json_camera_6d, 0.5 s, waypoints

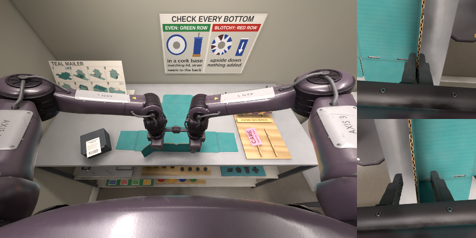R 70 135 672, 0 58 81, 2 -81 58, 45. L -90 132 674, 0 58 81, -2 81 -58, 3. Base. Head 0 54. Camera 705, 0 -58 -82
{"right": {"position": [0.070, 0.135, 0.672], "rotation": [-1.000, -0.019, 0.012, 0.022, -0.814, 0.581], "gripper": 0.045}, "left": {"position": [-0.090, 0.132, 0.674], "rotation": [1.000, 0.017, -0.010, -0.020, 0.814, -0.580], "gripper": 0.003}, "base": [0.000, 0.000, 0.000], "head": [-0.001, 0.951]}

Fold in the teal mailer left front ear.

{"right": {"position": [0.071, 0.134, 0.672], "rotation": [-1.000, -0.020, 0.011, 0.023, -0.815, 0.579], "gripper": 0.000}, "left": {"position": [-0.089, 0.132, 0.675], "rotation": [1.000, 0.016, -0.012, -0.020, 0.814, -0.581], "gripper": 0.001}, "base": [-0.001, 0.000, 0.000], "head": [-0.001, 0.950]}
